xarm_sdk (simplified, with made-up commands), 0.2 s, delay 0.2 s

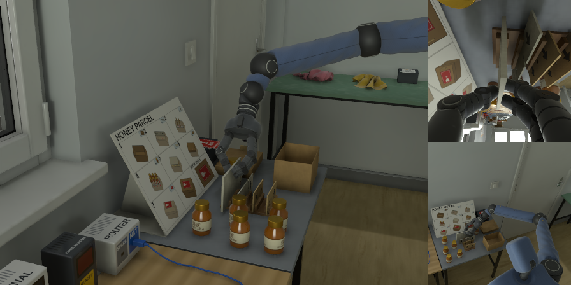R 833 55 109, -6 70 -71, -100 -9 0, 1, tips 0 -12 176, 15 11 178, -15 11 178. Base. Camera 349 1289 661, 38 -86 -33, -91 -41 2
arm.set_servo_cartesian([833.2, 55.2, 109.5, 179.6, 44.7, -85.4])
arm.set_gripper_position(7)
arm.move_thumb(0.0, -12.4, 176.2)
arm.move_index(15.2, 11.3, 177.9)
arm.move_middle(-15.2, 11.5, 178.0)
base.move(0.0, 0.0, 0.0)

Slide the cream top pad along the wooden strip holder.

arm.set_servo_cartesian([830.0, 86.4, 110.3, 179.7, 44.7, -85.4])
arm.set_gripper_position(0)
arm.move_thumb(0.0, -3.3, 172.6)
arm.move_index(15.2, 4.7, 175.5)
arm.move_middle(-15.2, 4.6, 175.5)
base.move(-0.1, -0.2, 0.0)
